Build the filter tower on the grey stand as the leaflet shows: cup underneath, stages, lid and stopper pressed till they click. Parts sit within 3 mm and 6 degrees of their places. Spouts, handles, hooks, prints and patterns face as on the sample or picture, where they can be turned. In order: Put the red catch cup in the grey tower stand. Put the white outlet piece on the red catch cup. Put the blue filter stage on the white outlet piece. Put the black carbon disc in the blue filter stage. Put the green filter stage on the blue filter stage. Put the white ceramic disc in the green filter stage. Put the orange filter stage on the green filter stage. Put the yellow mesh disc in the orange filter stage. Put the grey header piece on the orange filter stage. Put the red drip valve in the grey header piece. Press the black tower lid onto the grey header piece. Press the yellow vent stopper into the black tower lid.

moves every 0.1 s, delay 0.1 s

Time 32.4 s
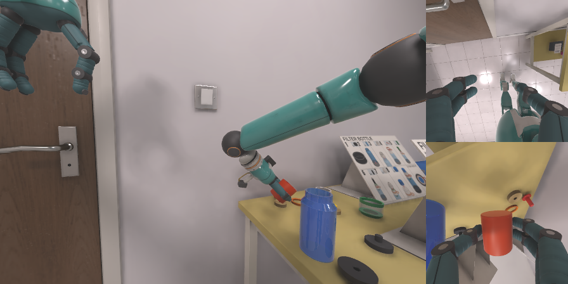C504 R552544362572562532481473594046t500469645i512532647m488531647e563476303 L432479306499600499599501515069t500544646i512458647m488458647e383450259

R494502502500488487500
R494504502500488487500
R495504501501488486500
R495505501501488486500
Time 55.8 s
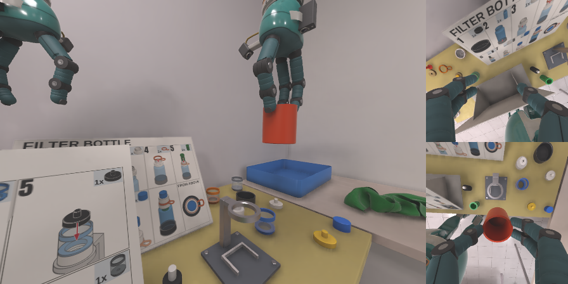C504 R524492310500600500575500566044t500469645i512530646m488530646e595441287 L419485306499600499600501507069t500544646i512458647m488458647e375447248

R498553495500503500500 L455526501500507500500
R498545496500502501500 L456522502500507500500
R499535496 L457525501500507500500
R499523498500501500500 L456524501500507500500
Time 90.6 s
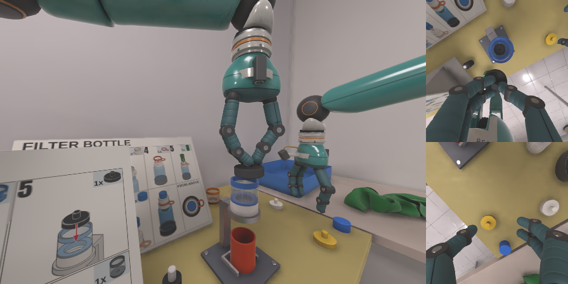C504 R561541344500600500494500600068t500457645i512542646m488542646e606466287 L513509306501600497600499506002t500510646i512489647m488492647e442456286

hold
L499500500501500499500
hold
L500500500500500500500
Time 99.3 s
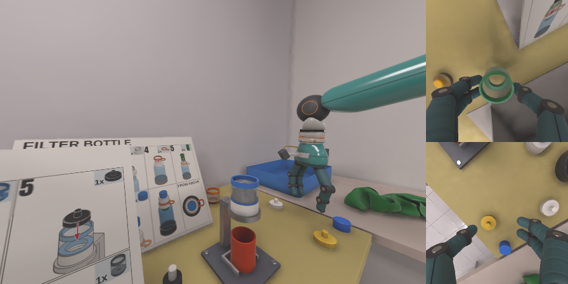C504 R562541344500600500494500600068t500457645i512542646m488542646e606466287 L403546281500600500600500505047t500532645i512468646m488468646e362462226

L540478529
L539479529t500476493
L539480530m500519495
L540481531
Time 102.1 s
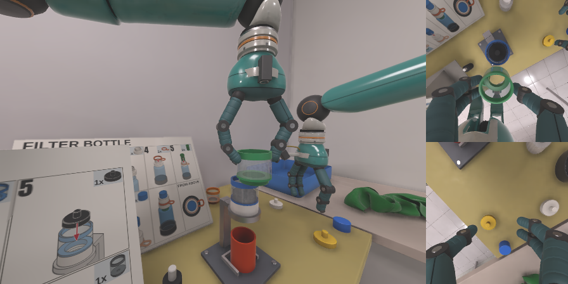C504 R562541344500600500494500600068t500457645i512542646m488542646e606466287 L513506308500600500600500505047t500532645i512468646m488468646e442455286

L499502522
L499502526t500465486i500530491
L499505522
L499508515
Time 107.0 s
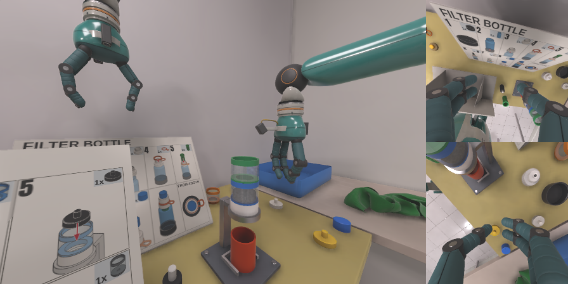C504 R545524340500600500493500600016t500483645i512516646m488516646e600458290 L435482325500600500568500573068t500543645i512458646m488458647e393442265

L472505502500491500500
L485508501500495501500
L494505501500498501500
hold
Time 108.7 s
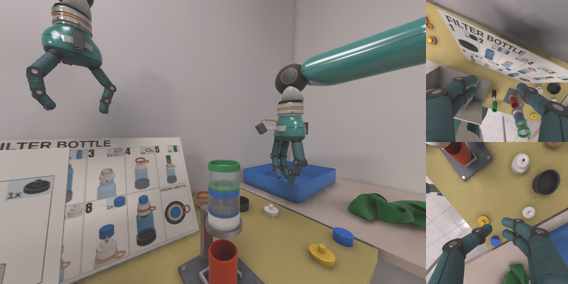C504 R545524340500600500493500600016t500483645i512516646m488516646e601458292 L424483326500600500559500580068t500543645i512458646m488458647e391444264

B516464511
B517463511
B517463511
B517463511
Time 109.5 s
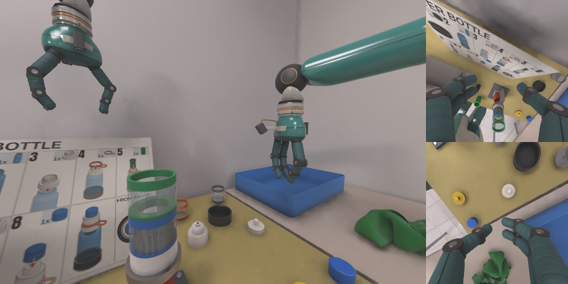C504 R545524340500600500493500600016t500483645i512516646m488516646e601458292 L424483326500600500559500580068t500543645i512458646m488458647e391444264

B514469509
B513472508
B512475508
B511478507
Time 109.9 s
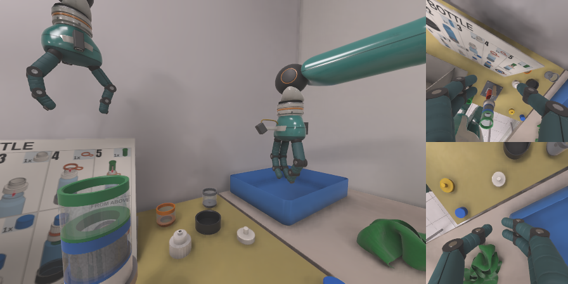C504 R545524340500600500493500600016t500483645i512516646m488516646e600458291 L424483326500600500559500580068t500543645i512458646m488458647e390444263

B509481506
B507484504
B505488503
B503492502
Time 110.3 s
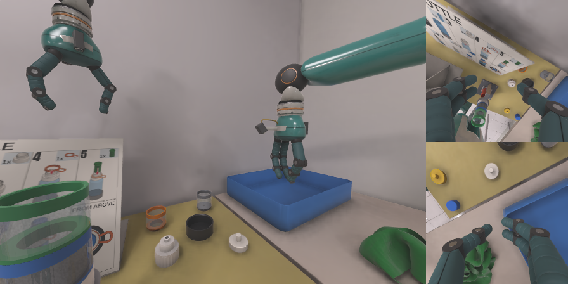C504 R545524340500600500493500600016t500483645i512516646m488516646e600458291 L424483326500600500559500580068t500543645i512458646m488458647e390444263

hold
hold
hold
hold
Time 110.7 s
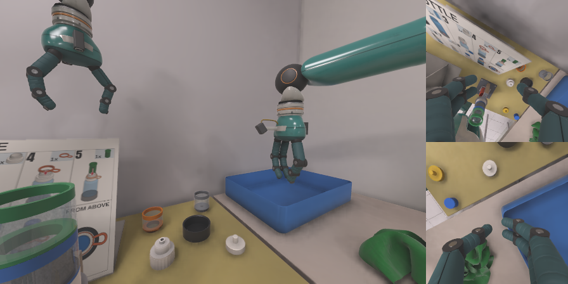C504 R545524340500600500493500600016t500483645i512516646m488516646e600458290 L424483326500600500559500580068t500543645i512458646m488458647e389444263

hold
R493501499
R484503496
R473508493
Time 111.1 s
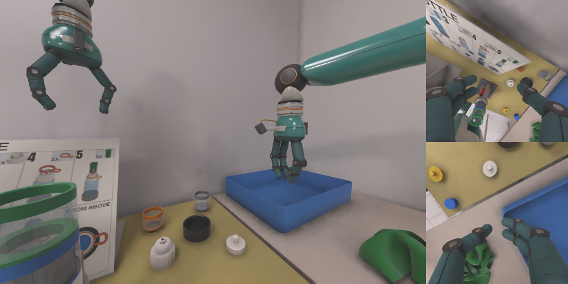C504 R542525339500600500493500600016t500483645i512516646m488516646e598459291 L424483326500600500559500580068t500543645i512458646m488458647e389444263

R464513492
R458516490
R457518489
R458522490e470509513
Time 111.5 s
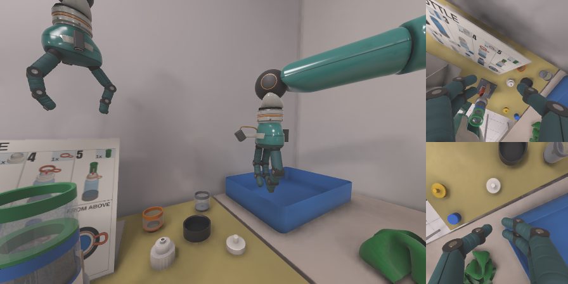C504 R526530335500600500493500600016t500483645i512516646m488516646e587463297 L424483326500600500559500580068t500543645i512458646m488458647e389444263

R461526491
R473531494
R484536496
R493529498
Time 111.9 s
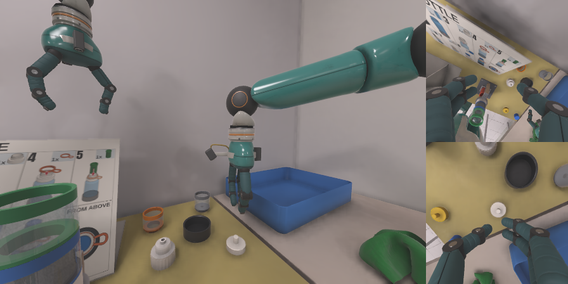C504 R512543332500600500493500600016t500483645i512516646m488516646e577470301 L424484326500600500559500580068t500543645i512458646m488458647e390444263

R498518499
R500509500
hold
hold
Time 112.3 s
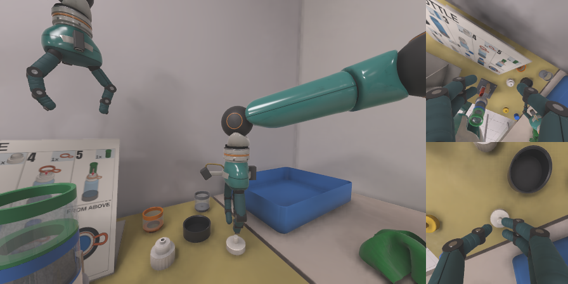C504 R510550332500600500493500600016t500483645i512516646m488516646e576473301 L424484326500600500559500580068t500543645i512458646m488458647e389444263

hold
R502509502
R503518504
R502521503
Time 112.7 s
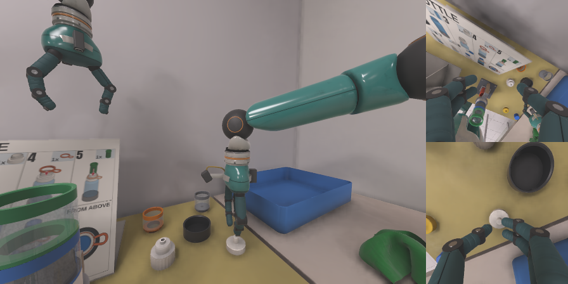C504 R511554333500600500493500600016t500483645i512516646m488516646e576475301 L424484326500600500559500580068t500543645i512458646m488458647e389444263

R500518501e496506501
R500511500
hold
R501500500
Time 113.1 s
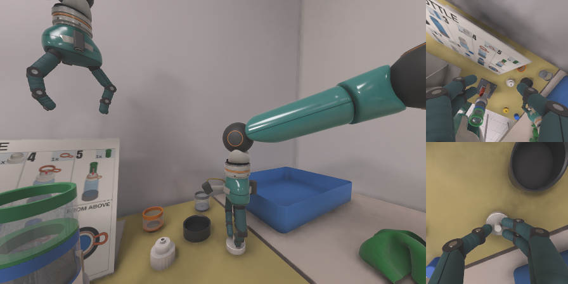C504 R511559333500600500493500600016t500483645i512516646m488516646e574477302 L424483326500600500559500580068t500543645i512458646m488458647e389444263

hold
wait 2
Rt500505500i500496500m500496500
hold
Rt500505500i500496500m500495500
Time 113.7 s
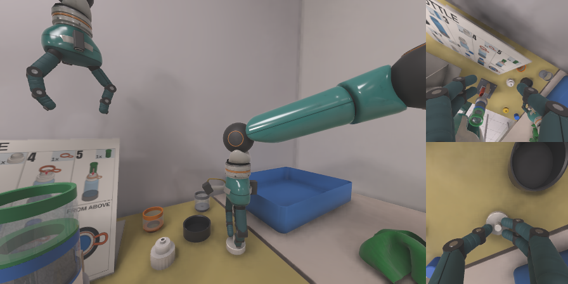C504 R511559333500600500493500600010t500486645i512513646m488514646e575477302 L424483326500600500559500580068t500543645i512458646m488458647e389444263

Rt500505500i500495500m500495500
Rt500505500m500495500
Rt500501500i500495500m500495500
Rt500501500i500499500m500499500
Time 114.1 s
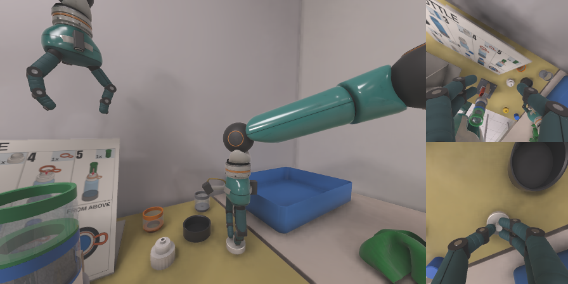C504 R511559333500600500493500600004t500489646i512510647m488509647e575477302 L424483326500600500559500580068t500543645i512458646m488458647e389444263

R499499499t500504498i500497499m500498499
R499492499500499499500t500505498m500499499
R498483498t500506498i500496499m500497499
R493473492500498500500i500496498
R487465485500496500500
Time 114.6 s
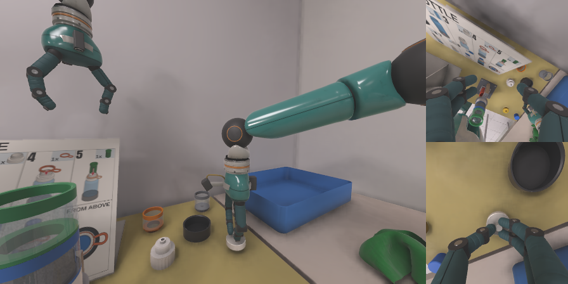C504 R511554332501600500492500600003t500490646i512511647m488509647e575473302 L424483326500600500559500580068t500543645i512458646m488458647e389444263

R482462479500495500500
R478462475500495500500
R476463473500495500500e487478501
R475465472499495500500e485478501
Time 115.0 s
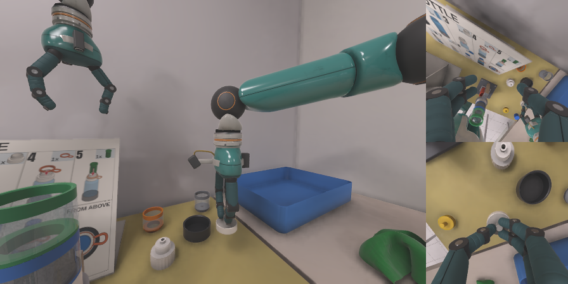C504 R502537322500600501484499599002t500490646i512511647m488509647e572464302 L424483326500600500559500580068t500543645i512458646m488458647e389444263

R475466472499495500500
R476466471500495500500
R476465472500495500500
R475465472499496500500
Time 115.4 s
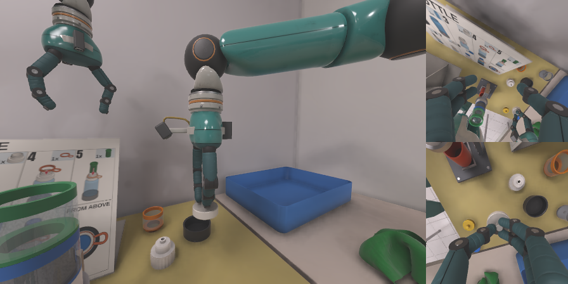C504 R491522310500600501477499597002t500491646i512511647m488509647e564455302 L424483326500600500559500580068t500543645i512458646m488458647e389444263

R475466472499496500500
R475466472500495500500
R475467472500495500500e474477493
R475468471500495500500
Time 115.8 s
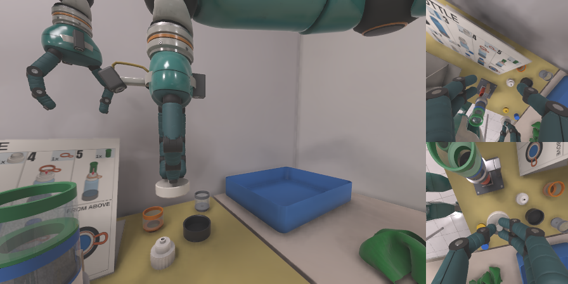C504 R480506297500600500470500595002t500491646i512511647m488509647e553447300 L424483326500600500559500580068t500543645i512458646m488458647e389444263

R475473471500495500500
R477481473499496500500
R484495482499497500500
R492507491500498500500
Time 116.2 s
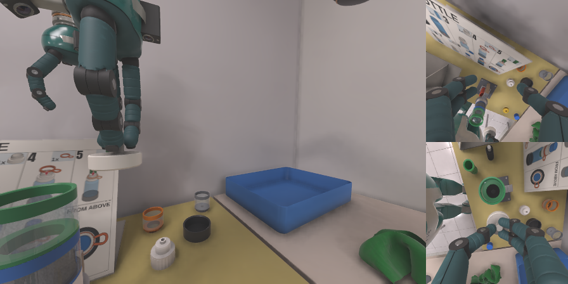C504 R470496285500600500463500593002t500491646i512511647m488509647e542442297 L424484326500600500559500580068t500543645i512458646m488458647e390444263

R497508497
hold
hold
hold
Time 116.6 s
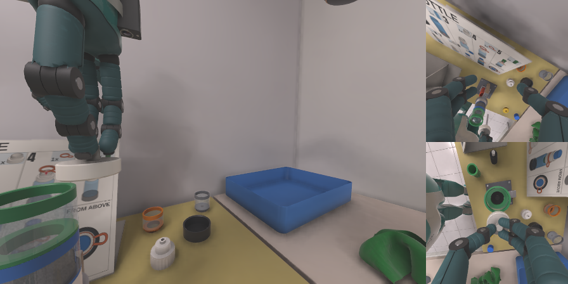C504 R468499284500600500462500593002t500491646i512511647m488509647e541442297 L424483326500600500559500580068t500543645i512458646m488458647e389444263

R492501497
R484502493
R479504491
R478507491
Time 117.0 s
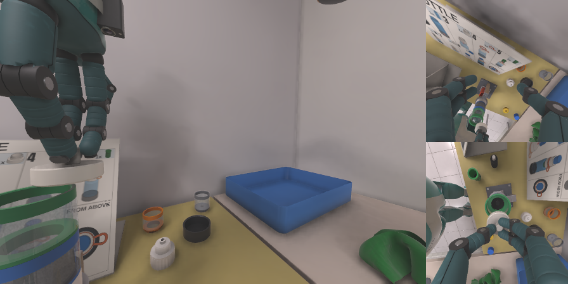C504 R462500281500600500462500593002t500491646i512511647m488509647e535443296 L424484326500600500559500580068t500543645i512458646m488458647e389444263

R486510494
R495513498
R500514500
R501513500
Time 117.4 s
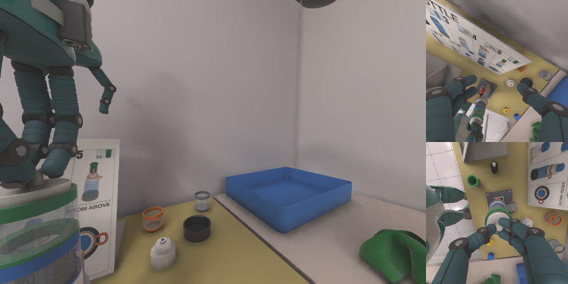C504 R459505279500600500462500593002t500491646i512511647m488509647e531446295 L424484326500600500559500580068t500543645i512458646m488458647e389444263

R500511500
R500509500
R500505500
hold
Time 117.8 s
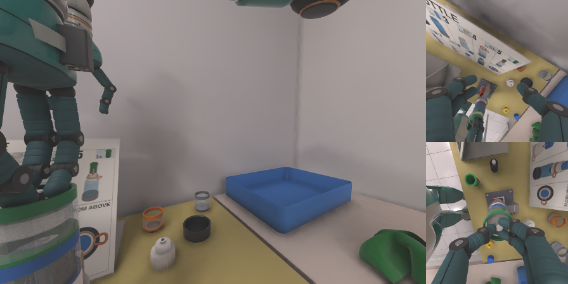C504 R459509280500600500462500593002t500491646i512511647m488509647e531448296 L424484326500600500559500580068t500543645i512458646m488458647e389444263

hold
R500500500t500503499i500497499m500498499
Rt500501500i500499500m500499500
R500500500500499500500t500499500i500501500m500501500
Rt500498500i500502500m500503500
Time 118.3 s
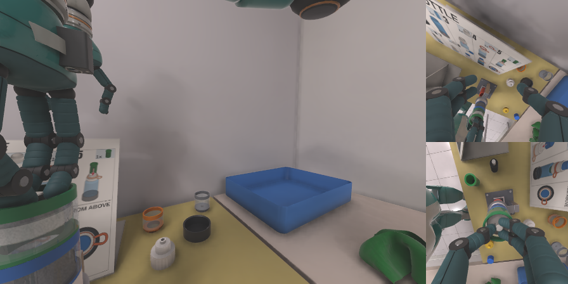C504 R459509280500600500462500592003t500490646i512511647m488509647e531448296 L424484326500600500559500580068t500543645i512458646m488458647e389444263

Rt500497500i500504500m500504500
R500499500t500496500i500504500m500504500
Rt500496500m500504500
Rt500495500i500503500m500504500
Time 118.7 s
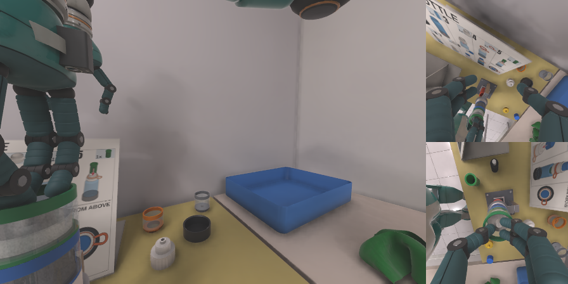C504 R459509280500600500461500592008t500488645i512514647m488512646e531448296 L424484326500600500559500580068t500543645i512458646m488458647e389444263

Ri500503500m500504500
Rt500495501i500504500m500504501
R500499500t500492501i500506500m500507501 L502500501
R500492500t500491501e501492498 L509501506
R503484500i500506500m500507501 L518502512
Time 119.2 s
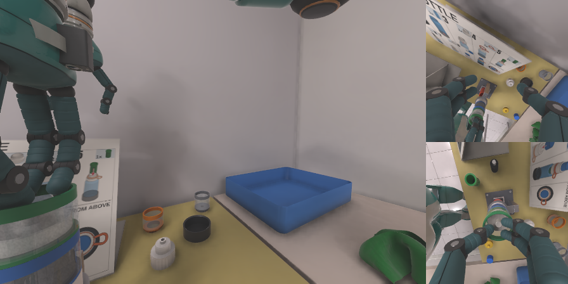C504 R459507280500600500461500592016t500484645i512517646m488516646e531446296 L426484327500600500559500580068t500543645i512458646m488458647e391444264

R517479503t500495501i500502501m500503501 L529505518
R532481505t500501500i500498500m500499500 L536509524
R544494507t500503500i500496500m500497500 L538516526
R549508507t500504500 L536521526
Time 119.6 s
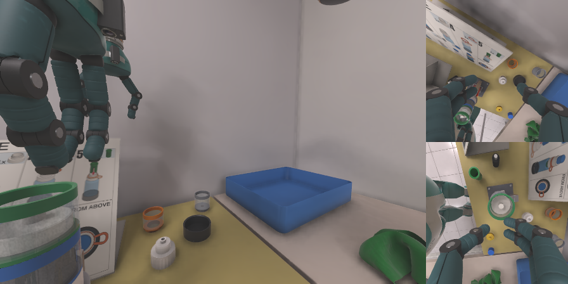C504 R471501281500600500462500592021t500480646i512518647m488518647e543443298 L440488337500600500559500580068t500543645i512458646m488458647e404445274

R548519507 L532527524
R545527506e545513505 L528531522501499500500
R541533506e541515503 L523537520
R538537506 L517542517
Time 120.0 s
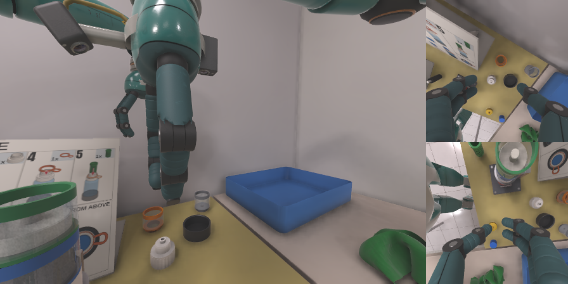C504 R491512284500600500462500592016t500483646i512516646m488516647e564449300 L453501347500600500559500581068t500543645i512458646m488458647e418453282

R535541505 L511545513
R532542505 L507546511
R530543504 L503548508
R529544504 L500548505500499500500
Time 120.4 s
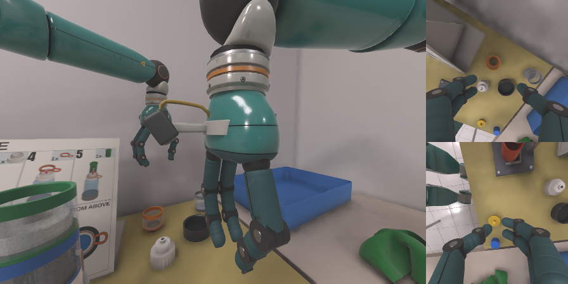C504 R506530286500600500461500592016t500483646i512516646m488516647e578459300 L457522352500600500559500581068t500543645i512458646m488458647e423463285

R526544504 L496548502
R522540503e520520495 L494546500
R515531502e513514496 L493537499
R508520501 L495526498
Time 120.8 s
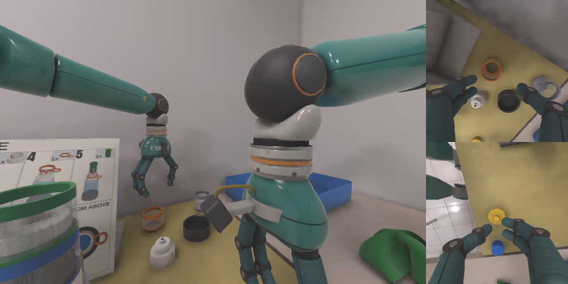C504 R516548288500600500461500592016t500483646i512516646m488516647e586469298 L455542352500600500558500581068t500543645i512458646m488458647e422474285

R503510500 L498514498
R500503500 L499505500
hold
hold
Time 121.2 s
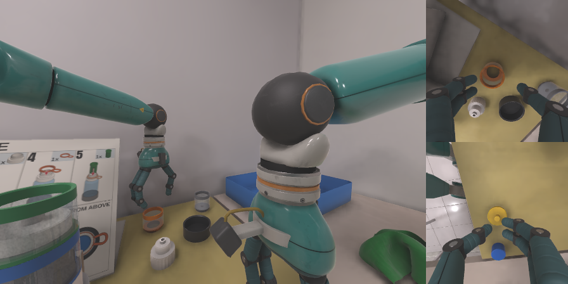C504 R517550288501600500461500592016t500483646i512516646m488516647e587471298 L454546352500600500558500581068t500543645i512458646m488458647e422476285

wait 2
R500500500 L498505497
L497512495
L496519496
L497522497
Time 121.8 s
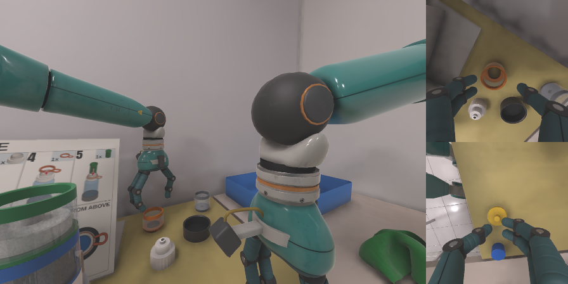C504 R516550288501600500461500592016t500483646i512516646m488516647e587471298 L453549350500600500558500581068t500543645i512458646m488458647e420478285

L499519498
L500514499
L499508500
hold
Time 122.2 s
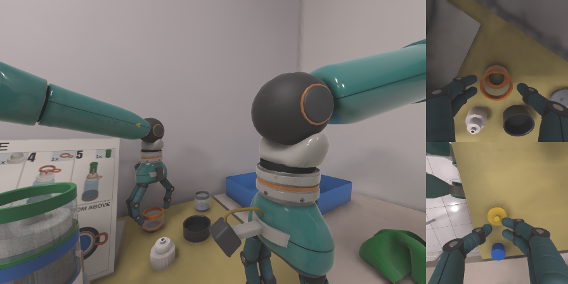C504 R517550288501600500461500592016t500483646i512516646m488516647e587471298 L453557350500600500558500581068t500543645i512458646m488458647e420482284

hold
hold
L501500500500500501500t500495500i500505500m500505500
hold
L500500500500499500500t500495500i500505500m500505500
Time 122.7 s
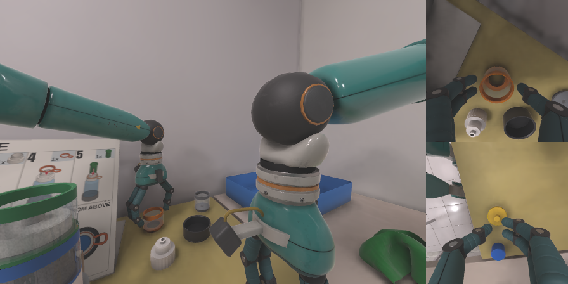C504 R517550288501600500461500592016t500483646i512516646m488516647e587471298 L453557350500600500558500581065t500541645i512460646m488459647e421482284

Lt500495500i500505500m500505500
Lt500495500i500505500m500505500
Li500505500m500505500
Lt500496500i500505500m500505500
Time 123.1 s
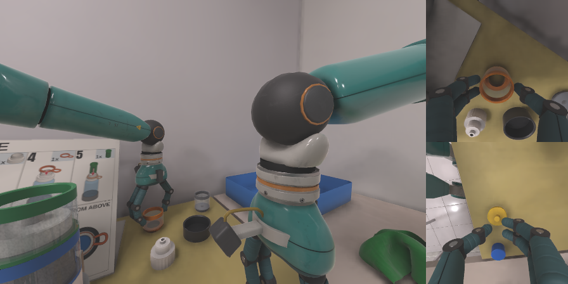C504 R517550288501600500461500592016t500483646i512516646m488516647e587471298 L452557350500600500557500582053t500536645i512465646m488465647e421482284

L500498500t500496500i500505500m500505500
L501492500500499500500t500501500i500499500m500505500
L503484498500497500500t500492499i500506499m500506499
L509475492500493500500t500482496i500513497m500512497
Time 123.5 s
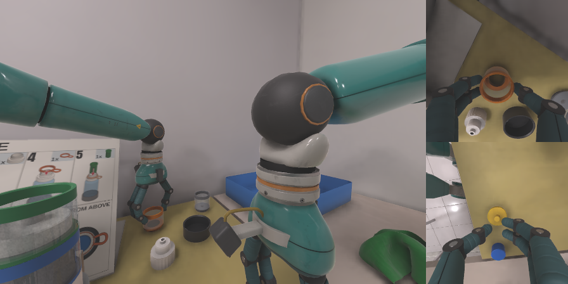C504 R517550288501600500461500592016t500483646i512516646m488516647e587471298 L453554350500600500556500583051t500536645i512467647m488468647e420480284

L515468486500488500500t500474492i500519495m500517495
L522465480500485500500i500518496
L526466477500484500500t500475492i500519495m500519495
L528468475499484500500t500476493
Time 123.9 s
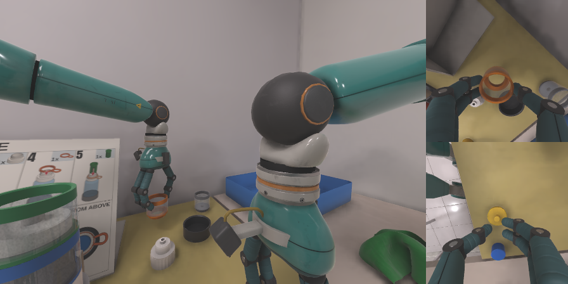C504 R517550288501600500461500592016t500483646i512516646m488516647e587471298 L460541343499600501540500592047t500532645i512468646m488469646e416470284

L529469474499484499500
L527469472500483499500e500477498
L523469470500483500500
L518468468499484500500
